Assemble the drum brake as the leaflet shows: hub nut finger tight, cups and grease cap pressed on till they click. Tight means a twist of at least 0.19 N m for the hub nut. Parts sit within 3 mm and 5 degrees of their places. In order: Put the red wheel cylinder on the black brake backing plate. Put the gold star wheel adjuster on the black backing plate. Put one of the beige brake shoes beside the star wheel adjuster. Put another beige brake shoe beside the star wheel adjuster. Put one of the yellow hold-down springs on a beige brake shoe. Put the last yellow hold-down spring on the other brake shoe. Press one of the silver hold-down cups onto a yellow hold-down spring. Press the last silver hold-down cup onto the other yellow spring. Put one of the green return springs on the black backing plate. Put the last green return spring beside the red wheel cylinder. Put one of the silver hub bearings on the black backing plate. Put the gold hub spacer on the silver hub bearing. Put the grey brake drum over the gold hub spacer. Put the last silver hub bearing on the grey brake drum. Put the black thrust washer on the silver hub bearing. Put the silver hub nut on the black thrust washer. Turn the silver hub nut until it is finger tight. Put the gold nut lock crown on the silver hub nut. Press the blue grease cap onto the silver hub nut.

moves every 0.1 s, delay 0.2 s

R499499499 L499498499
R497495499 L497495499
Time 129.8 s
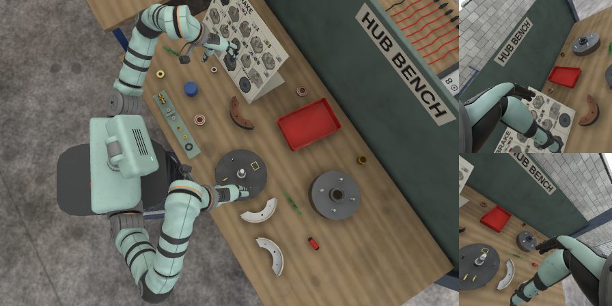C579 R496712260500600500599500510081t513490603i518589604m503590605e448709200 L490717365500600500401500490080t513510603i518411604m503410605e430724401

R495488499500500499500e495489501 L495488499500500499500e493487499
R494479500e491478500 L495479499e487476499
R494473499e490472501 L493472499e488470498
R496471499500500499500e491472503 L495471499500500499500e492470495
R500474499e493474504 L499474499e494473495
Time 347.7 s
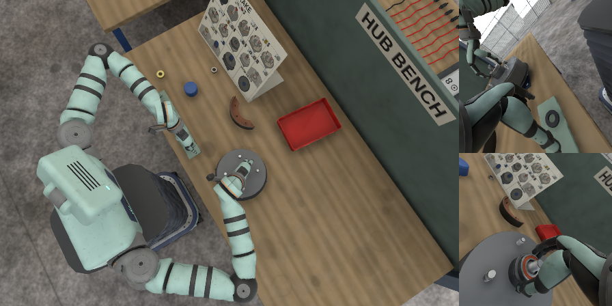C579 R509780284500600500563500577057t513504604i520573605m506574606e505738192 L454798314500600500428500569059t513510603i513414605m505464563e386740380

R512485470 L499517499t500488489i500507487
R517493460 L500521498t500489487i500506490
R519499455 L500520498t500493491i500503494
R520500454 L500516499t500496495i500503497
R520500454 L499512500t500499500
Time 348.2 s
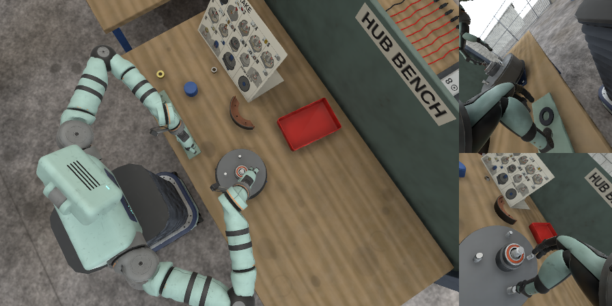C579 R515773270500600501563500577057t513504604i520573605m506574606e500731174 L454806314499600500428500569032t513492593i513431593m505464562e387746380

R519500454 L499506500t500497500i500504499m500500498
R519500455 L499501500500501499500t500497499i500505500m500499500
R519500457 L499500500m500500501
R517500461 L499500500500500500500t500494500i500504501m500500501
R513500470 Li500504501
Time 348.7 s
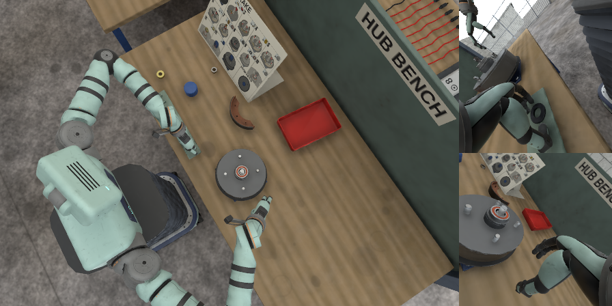C579 R525773247500600501563499578057t513504604i520573605m506574606e489726158 L454811314500600500428500570027t513489591i513435591m505463561e387748379

R508499480 Li500504500
R503498490 Lt501498500i501505500
Lt501498500i501505501
Lt500501500i500501500
Lt500498499i500502499m500500498
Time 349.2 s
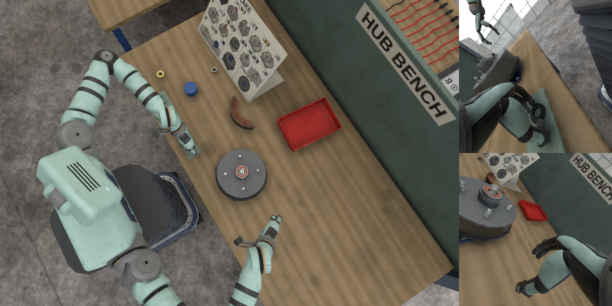C579 R531774233500600501563500578057t513504604i520573605m506574606e481720151 L454811314500600500428500570019t513484591i514441591m505463563e387748379

Lm500500497
Lt500496499i500504499
Lm500500497
hold
Lm500500497
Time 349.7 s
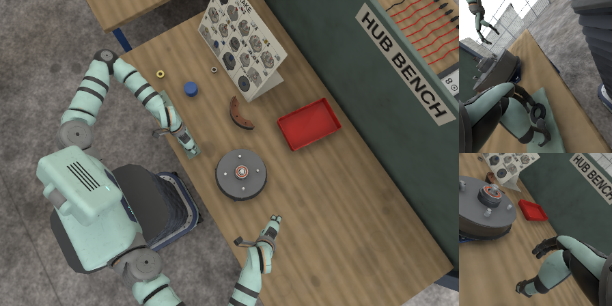C579 R531774233500600500563500577057t513504604i520573605m506574606e481720151 L454811314500600500428500570018t514483590i514441591m505463560e387748379

hold
hold
L499495499i501505499m500500498
L499491499
L499489500
L498489503
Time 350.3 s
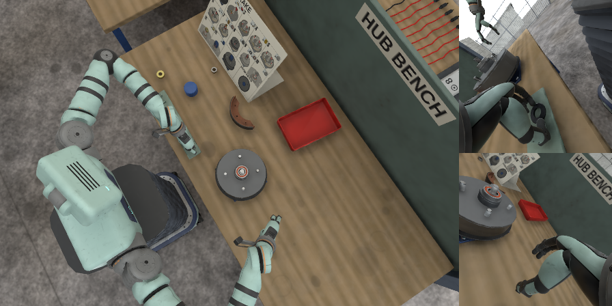C579 R531774233500600500563500577057t513504604i520573605m506574606e481720151 L454810314500600500428500570017t514482591i514441591m505463556e387748379

L493492511
L487495520
L484498526
L483499528
L483499528
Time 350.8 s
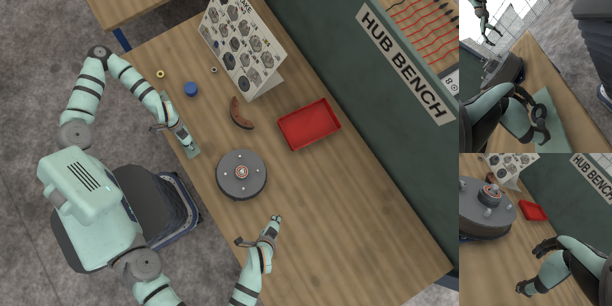C579 R531774233500600500563500577057t513504604i520573605m506574606e481720151 L452806319500600500428500570017t514482591i514441592m505463555e381743381

L483498528t500499499i500503499
L483498528m500500501
L484499527
L484499527m500500502
L483499528
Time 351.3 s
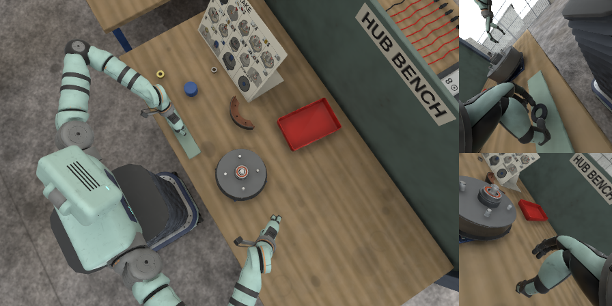C579 R531774233500600500563500577057t513504604i520573605m506574606e481720151 L443806335500600500428500570017t514482591i514441592m505463555e366736382

L484499527
L486500524
L491503515
L495506506t499500500i500502499
L498504501t499500500i500501500
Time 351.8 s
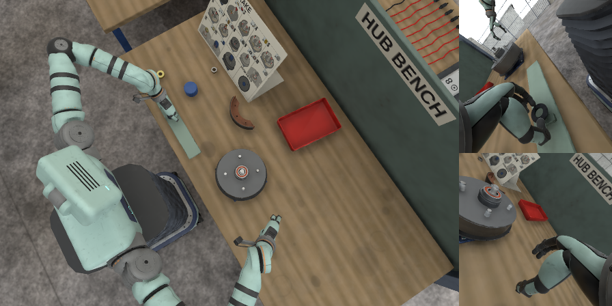C579 R531774233500600500563500577057t513504604i520573605m506574606e481720151 L434807350500600500428500570017t514482590i514441592m505463557e355731380

Lt500501500i500499500
Lt500501500i500498500
Lt500502500i499497500
Lt500504500i499495500m500500501
Lt500505500i499494500m500500503
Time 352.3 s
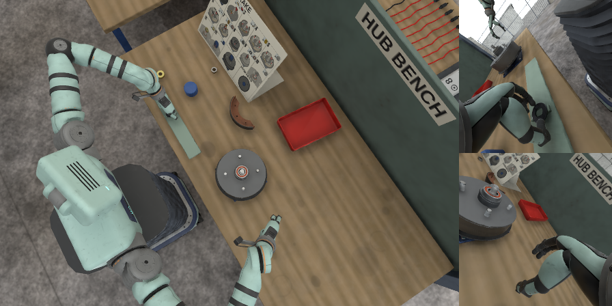C579 R531774233500600500563500577057t513504604i520573605m506574606e481720151 L434808351500600500428500570019t513483591i514440591m505463557e355732380

Lm500500504
hold
Lm500500502
hold
Lm500500501
hold
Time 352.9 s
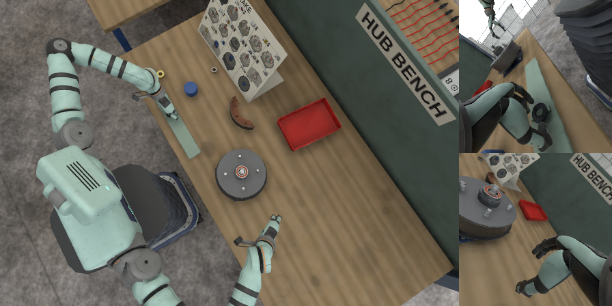C579 R531774233500600500563500577057t513504604i520573605m506574606e481720151 L434808351500600500428500570027t513488591i513434591m505463562e355732380

hold
L499490499500498500500i500499500
L499481500500496500500
L499477500500492500500i500499500
L499477499500489500500
L499481499500491500500
L499487500500494499500
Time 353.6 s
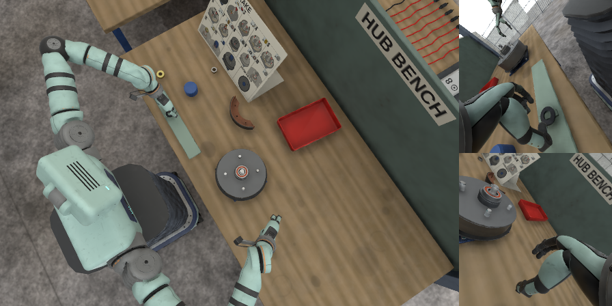C579 R531774233500600500563500577057t513504604i520573605m506574606e481720151 L434801351500600500422500563028t513488591i513433591m505463562e352728379

L499493500500496499500
hold
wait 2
Lt500502503i500497504m500500504
Lt501507510i501490511m499497519
Lt501515513i502483513m499479536
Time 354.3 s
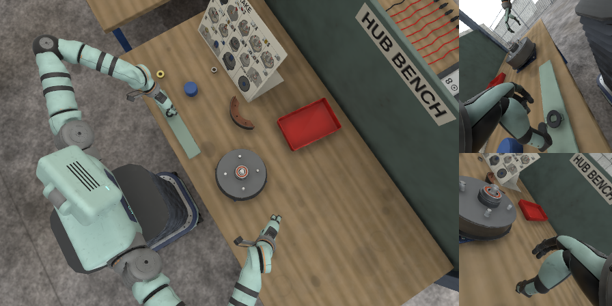C579 R531774233500600500563500577057t513504604i520573605m506574606e481720151 L434796351501600500417500556028t513488591i513433591m505463562e349724378

Lt499519509i504483508m500459537
Lt499514503i505493502m501452523
Li505497499m501471507
Lt500503499m501483500
hold
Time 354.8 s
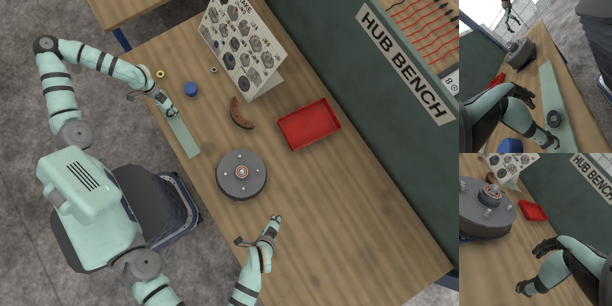C579 R531774233500600500563500577057t513504604i520573605m506574606e481720151 L434796351500600500417500556075t513508604i517413605m505428605e349724378

hold
Lm500498500
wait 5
Lt500491502i500501500m500503500
Lt500490502i500507500m500509500
Li500509500m500512500
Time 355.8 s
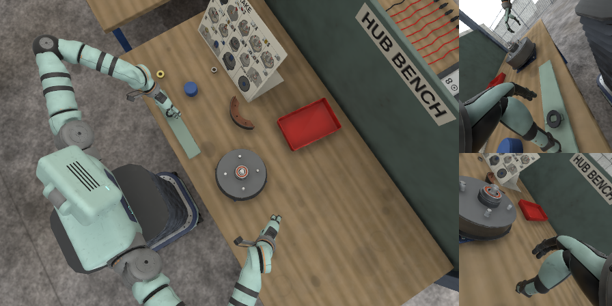C579 R531774233500600500563500577057t513504604i520573605m506574606e481720151 L434796351501600500417500556080t513509603i520415606m505411605e349724378

Lt499495500m500510500
Lt499497500i501501499m500505500
Lt500497500i501501500m500503500
Li501500500
Lt500494500i500503500m500504499
Lt499500500i500499500m500501500
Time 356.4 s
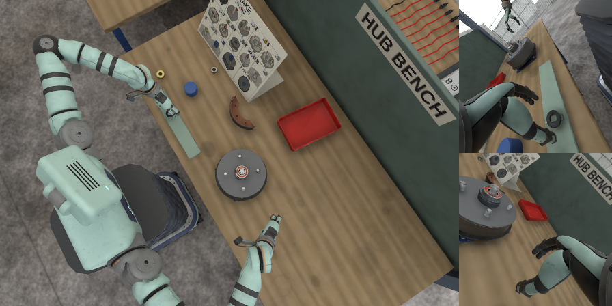C579 R531774233500600500563500577057t513504604i520573605m506574606e481720151 L434796351500600500417500556060t513497605i520425606m505425605e349724378

Lt500495500i499502500m500503500
L499500500t500499500i500502500m500503501
L498507500t500497500i500503500m500505500
L498514499t500497500i500504500
L498516499i500504500e506507503
L498515499t500497500i500504500e508505502
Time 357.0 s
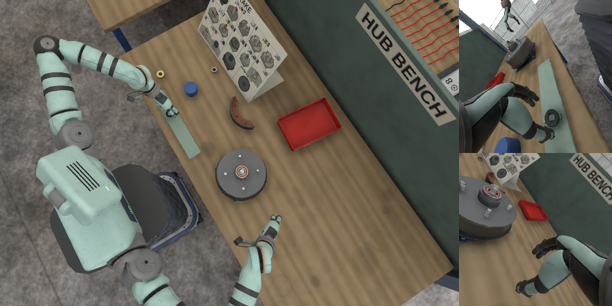C579 R531774233500600500563500577057t513504604i520573605m506574606e481720151 L433800351500600500417500556052t513494605i520428606m505430605e350726378

L498512499t500501500i500499500e507507502
L499509499t500496500i500501500m500503500
L499502500500500500500t500499500m500501500
Lt500498500m500501500
Lt500492499i500505499m500503499
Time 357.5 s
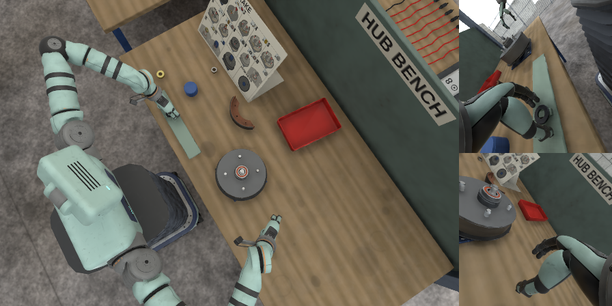C579 R531774233500600500563500577057t513504604i520573605m506574606e481720151 L433806351500600500417500556047t513491605i520430606m505432605e352728379

Lt500498500i500503500m500503500
Lt500496500i500505500m500505500
Lt500496500i500505500m500504500
Li500505500m500505500
Lt500496500i500505500m500504500
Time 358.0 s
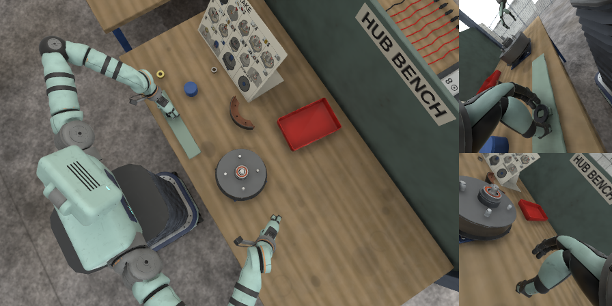C579 R531774233500600500563500577057t513504604i520573605m506574606e481720151 L433806351500600500417500556037t513486605i520436605m505436605e352728379

Lt500496500i500505500m500504500
Lt500501500i500505500m500499500
Lt500496499i500502500m500501500
Lt501490498i499503499m500503499
Lt501484496i499505498m500506498
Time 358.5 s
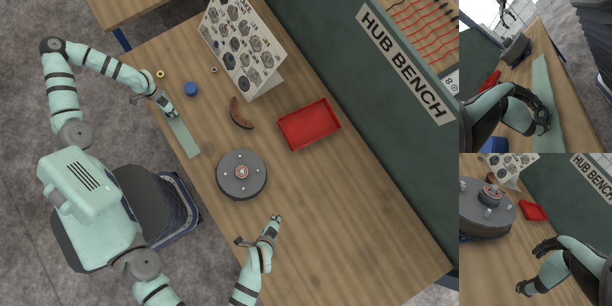C579 R531774233500600500563500577057t513504604i520573605m506574606e481720151 L433806351500600500417500556031t513484605i520441606m505440605e352728379

Lt501488498m500505499
Lt501488498i499507499m500506499
hold
Lm500506498
Lt501487497
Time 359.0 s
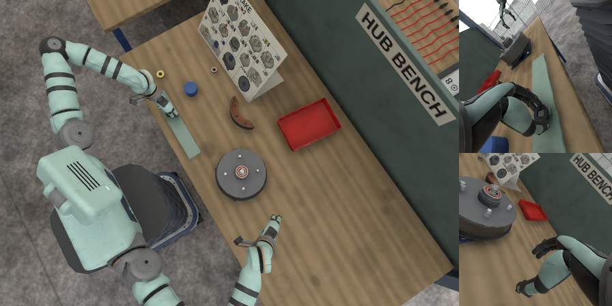C579 R531774233500600500563500577057t513504604i520573605m506574606e481720151 L433806351500600500417500556028t513481604i520440605m505441605e352728379

L499497500i499508498m500506498
L499487500
L501476498t501486497
L508470492
L516469484500499500500
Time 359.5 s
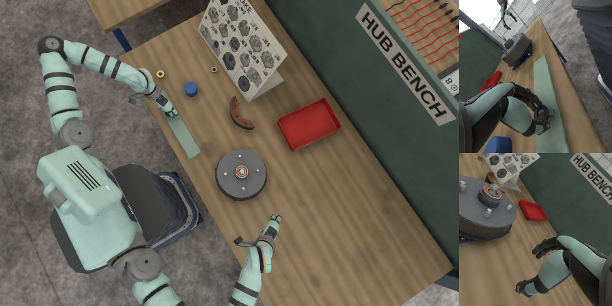C579 R531774233500600500563500577057t513504604i520573605m506574606e481720151 L433803351500600500417500556027t513481605i520441606m505441605e351727379

L526475476500498500500
L533482470500498500500
L537484467500498500500
L537483466500497500500
L536483466500497499500e550504500
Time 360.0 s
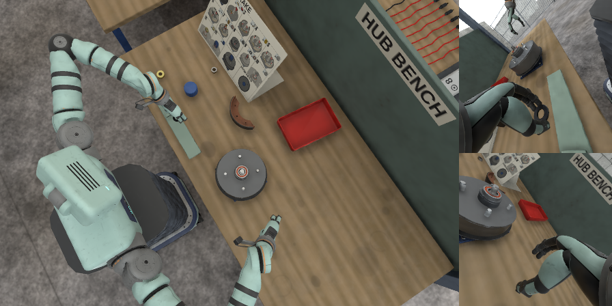C579 R531774233500600500563500577057t513504604i520573605m506574606e481720151 L448789337500600500416499554027t513481605i520441606m505441605e365728381

L535484467500497499500
L536483467
L536484467499498499500
L536484467499497499500
L536484467500497499500
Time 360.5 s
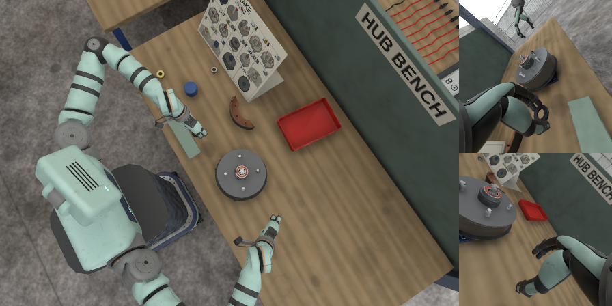C579 R531774233500600500563500577057t513504604i520573605m506574606e481720151 L469781319500600500413499550027t513481605i520441606m505441605e393729378

L536484467500497499500
L536483467
L536483468500498499500
L535484468500497499500
L535484468500497499500
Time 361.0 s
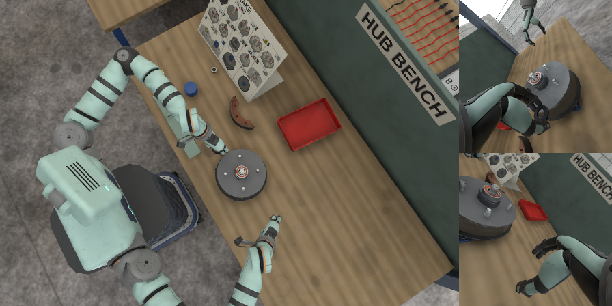C579 R531774233500600500563500577057t513504604i520573605m506574606e481720151 L489772301499600501411499545027t513481605i520441606m505441605e418726365

L535486469500497499500
L531493473
L524500479499498499500
L513506488
L504510496
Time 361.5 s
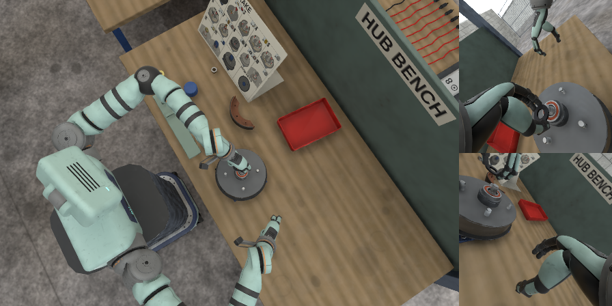C579 R531774233500600500563500577057t513504604i520573605m506574606e481720151 L507768284499600501409499541027t513481605i520441606m505441605e434723347

L500508501
L499504502
L498501501500500499500
hold
hold
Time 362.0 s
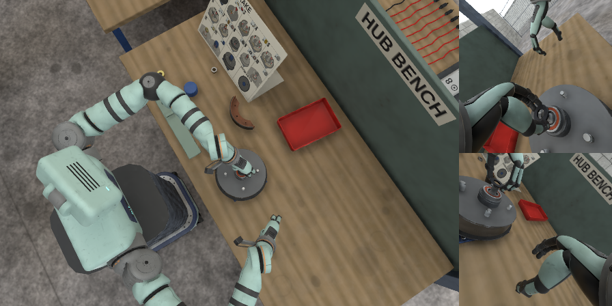C579 R531774233500600500563500577057t513504604i520573605m506574606e481720151 L509772283500600500409500541027t513481605i520441606m505441605e435726346

Lt502486497m500506498
hold
hold
hold
L499502501
L500506501
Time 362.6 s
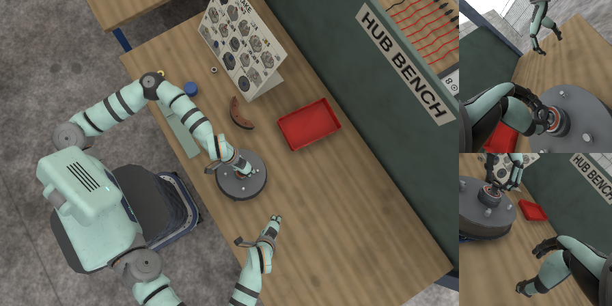C579 R531774233500600500563500577057t513504604i520573605m506574606e481720151 L509772284500600500409500541027t513481605i520441606m505441605e435726346

L499508501499500500500
L498508500
L498507500
L499506500
hold
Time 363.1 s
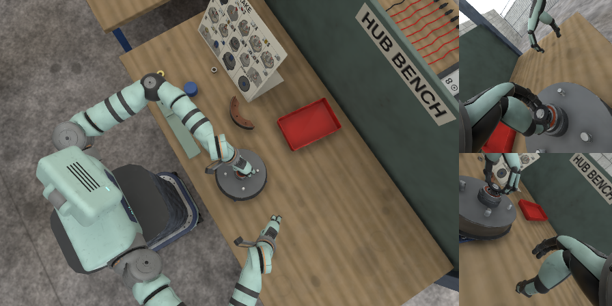C579 R531774233500600500563500577057t513504604i520573605m506574606e481720151 L509776284500600499409500541027t513481605i520441606m505441605e435729346

L498500501
hold
hold
L499498500t501489498i499506499m500504499
Lt500496500i500502500m500502500
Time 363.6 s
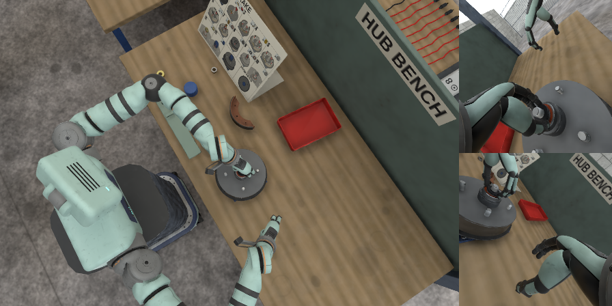C579 R531774233500600500563500577057t513504604i520573605m506574606e481720151 L509778284500600499409500541028t513481605i520441606m505441605e435730346

Lt500501500i500499500m500499500
Lt500501500i500499500m500499500
Lt500501500i500498500m500498500
Lt500502500i500497500m500497500
Lt500505500i500494500m500494500
hold
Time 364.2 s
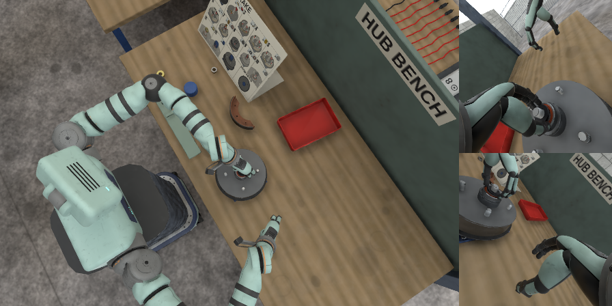C579 R531774233500600500563500577057t513504604i520573605m506574606e481720151 L509778284500600499409500541032t513484605i520439606m505439605e435730346

hold
hold
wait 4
L498487500
L497476503t500497500i500503500m500502500
L495476515500495500500t500493499i500503499
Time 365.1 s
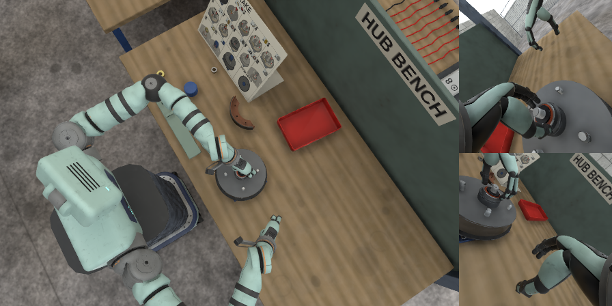C579 R531774233500600500563500577057t513504604i520573605m506574606e481720151 L509777284500600499409500541042t513488605i520433606m505434605e435730346

L492483528500490500500t500498500
L488495540500486500500e482489522
L486506548500483500500
L486510551500482500500
L487511551501482500500
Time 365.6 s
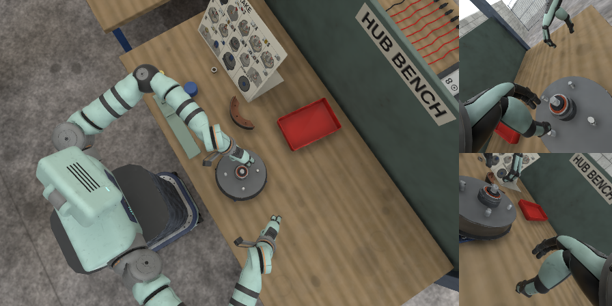C579 R531774233500600500563500577057t513504604i520573605m506574606e481720151 L506769295501600499404501528036t513485605i520436605m505436605e429723353

L486511550501482501500
L486511550500482501500
L487511550500482500500
L487511550501482500500
L486511550501481501500
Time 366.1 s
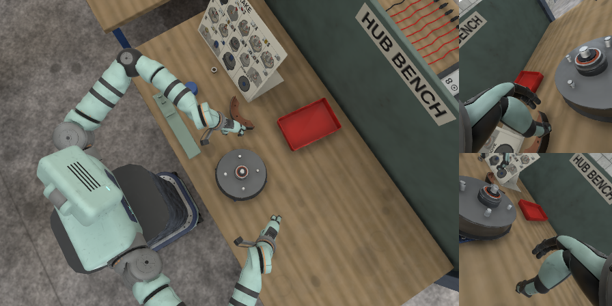C579 R531774233500600500563500577057t513504604i520573605m506574606e481720151 L499777325501600499400501491037t513486605i520436605m505436605e413724368

L486510550500482500500
L486511550500482500500
L487511550501482500500
L487511550501482500500e487502506
L486510550500482500500
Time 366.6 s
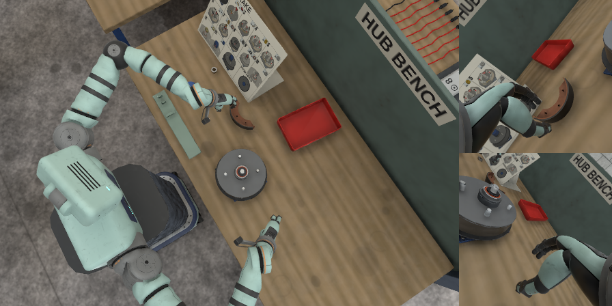C579 R531774233500600500563500577057t513504604i520573605m506574606e481720151 L493783350501600499408500460037t513486605i520436605m505436605e404726374

L486510550500482500500
L487511549501482500500
L487511550501482500500
L487510549500482500500
L488509545500483500500
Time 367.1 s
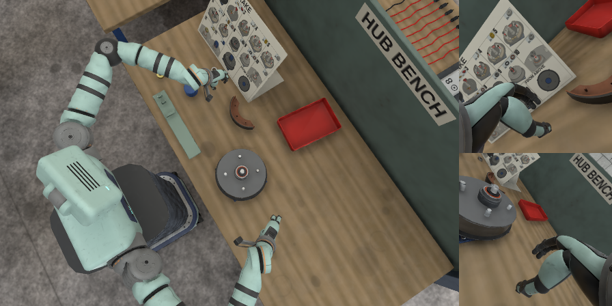C579 R531774233500600500563500577057t513504604i520573605m506574606e481720151 L486790381500600500429500429037t513486605i520436605m505436605e396729377

L489509538501486500500
L492509525501491500500
L496509512501495500500
L498506504
L499503500
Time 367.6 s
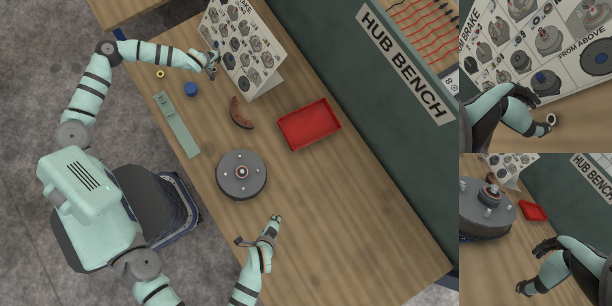C579 R531774233500600500563500577057t513504604i520573605m506574606e481720151 L481796401500600499449500414037t513486605i520436605m505436605e396732378

L499501499
hold
hold
hold
hold
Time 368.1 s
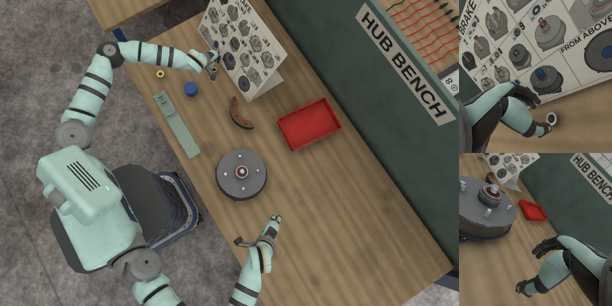C579 R531774233500600500563500577057t513504604i520573605m506574606e481720151 L481798402500600500450500413037t513486605i520436605m505436605e396733377

L499506499500502500500e504502499
L498514499500503500500
L498516499500503500500
L498516499500502500500
L499513499
L499509500500501500500
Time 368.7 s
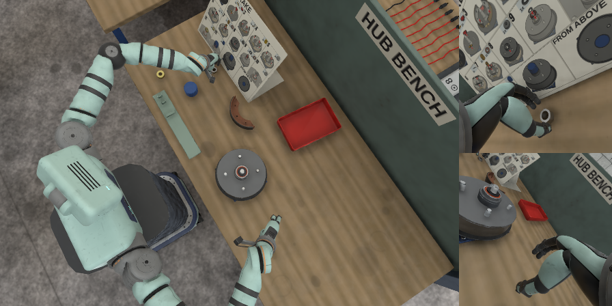C579 R531774233500600500563500577057t513504604i520573605m506574606e481720151 L480805401500600500447500415037t513486605i520436605m505436605e397736377

L499503500
hold
L498499499
Lt500495500i500504501m500505500
hold
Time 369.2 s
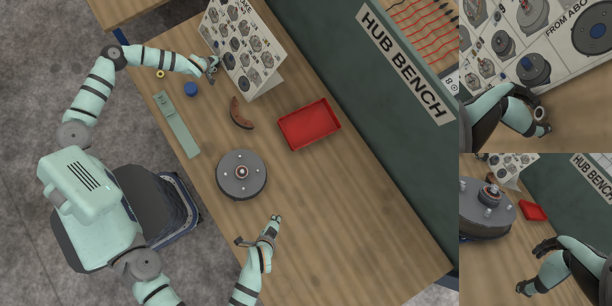C579 R531774233500600500563500577057t513504604i520573605m506574606e481720151 L480808401500600500446500416037t513486605i520436605m505436605e397738377

L499498500t500495500i500504501m500505500
Lt500495500i500506500m500505500
Lt500494500i500507500m500505500
Lt500494500i500507500m500505500
Lt500499500i500503500m500506500
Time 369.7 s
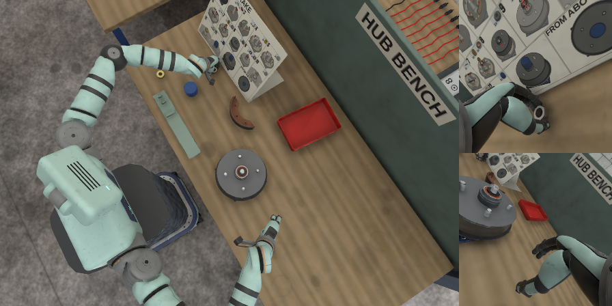C579 R531774233500600500563500577057t513504604i520573605m506574606e481720151 L480808401500600500446500416022t513479605i520444606m505443606e397738377

Lt500495499i499504499m500502499
Lt501489497i499506498m500503498
Lt501485496i499506498m500504498
Li499506498m500505498
Lt502486496i499508498m500507498
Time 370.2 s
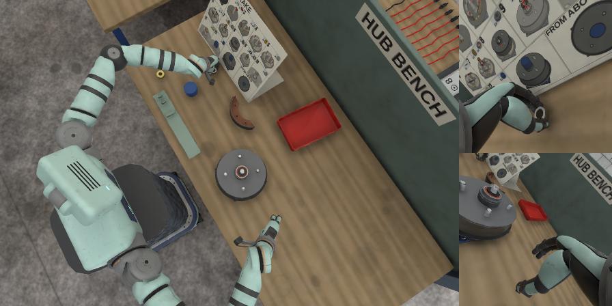C579 R531774233500600500563500577057t513504604i520573605m506574606e481720151 L480808401500600500446500416019t512477605i520446606m505445605e397738377

hold
Lt502489497m500506498
hold
L499492500i498507498
L499481500
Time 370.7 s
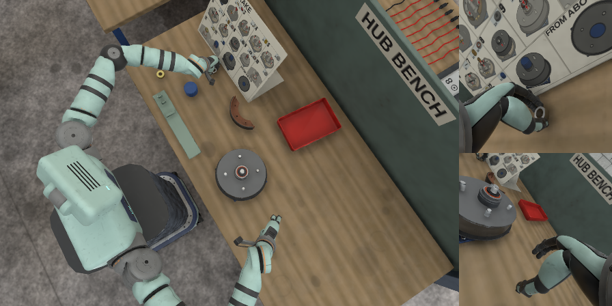C579 R531774233500600500563500577057t513504604i520573605m506574606e481720151 L480808401500600500446500416019t513477605i521446606m506445606e397738377

L500472493
L503469482
L507472469
L510479457500501500500t502486496i499508497e512488495
L512484450500502500500t502485496i499509497m499504498e517489493
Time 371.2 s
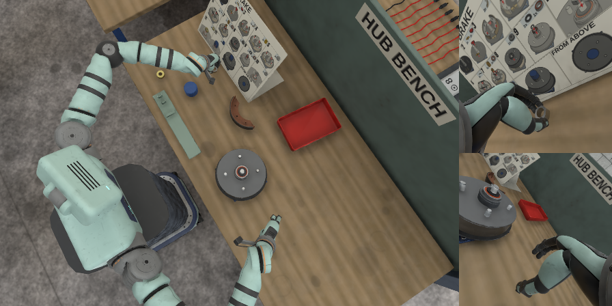C579 R531774233500600500563500577057t513504604i520573605m506574606e481720151 L481797396500600500446500416018t513477605i520446606m506447605e396733378

L512485449t502485496m499505498e520491491
L512486449499501501500i498510497e522492489
L512486449499502500500m500504499e525492487
L511486449t502487496i498509497m500502499
L511486449500501500500t501489497i499508498
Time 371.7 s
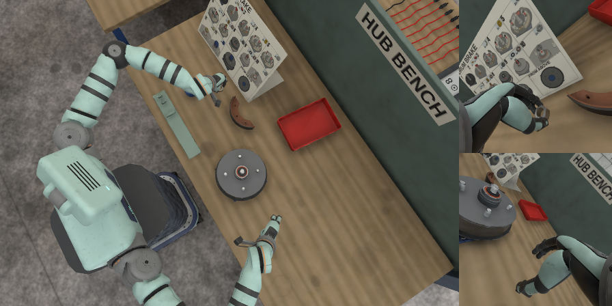C579 R531774233500600500563500577057t513504604i520573605m506574606e481720151 L488789369500600500444500417017t513476605i521446606m505448604e404726374

L511485449500502501500
L511486449
L511486450499501500500
L511486450t502488497i498509497
L511485450500502500500t502487496i497510497m500503499
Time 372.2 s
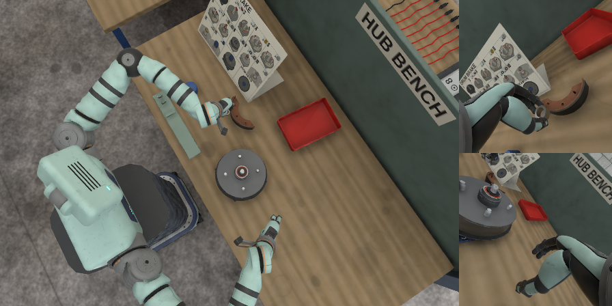C579 R531774233500600500563500577057t513504604i520573605m506574606e481720151 L495781338500600500441500419017t512476604i521446606m505447604e421720361

L511485450t503486496i497511497m500504499
L511486450499502500500
L511486450
L511485450500501499500t502486496
L511485451500502499500
